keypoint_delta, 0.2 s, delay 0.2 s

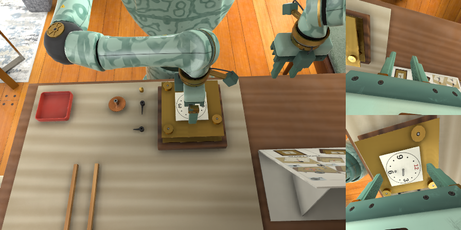R 36 592 330, 0 100 0, 2 0 -100, 104. L 273 531 377, 0 100 0, 100 0 2, 36. Base. Camera 706, -2 90 44, 100 3 0

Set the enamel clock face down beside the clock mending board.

R500518500499501500499500500 L500500500 B500500500
